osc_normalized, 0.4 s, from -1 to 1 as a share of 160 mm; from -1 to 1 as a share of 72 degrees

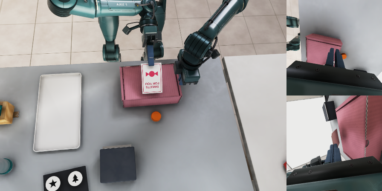R 491 32 933, 94 -1 -35, -35 0 -94, 0. L 567 138 924, 3 0 -100, 100 0 3, 6. Base. Camera 907 -75 1635, -38 9 -92, 10 99 5

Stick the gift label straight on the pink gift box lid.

[-0.050, -0.005, -0.169, 0.000, 0.000, 0.000, 1.00, -0.004, -0.278, -0.053, 0.000, 0.000, 0.000, 0.86, 0.000, 0.000, 0.000]
